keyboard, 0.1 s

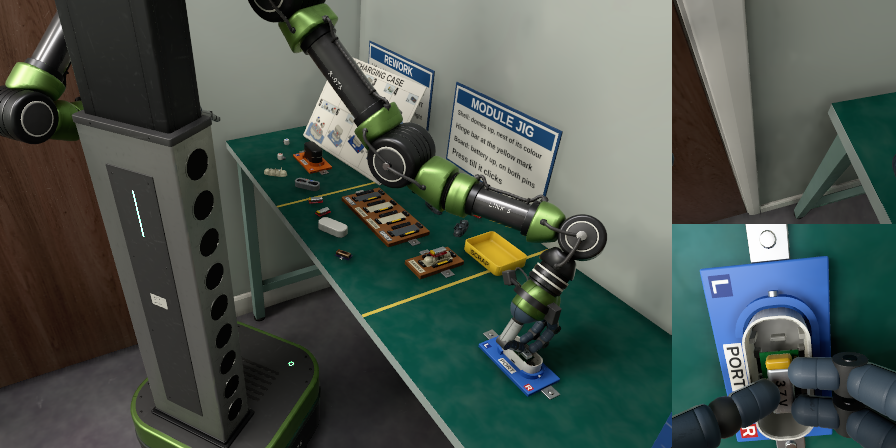R 345 716 673, 1 100 -1, 89 -1 45, 5, tips 0 -11 129, 12 11 131, -12 11 131. L -425 603 1465, -12 57 81, 99 0 15, 126, tips 0 75 145, 12 -74 147, -12 -74 147. Base. Camera 1551, 0 55 83, 100 -1 0

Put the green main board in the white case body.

R> x1 thumb 0 -4 1 index 0 3 1 middle 0 3 1
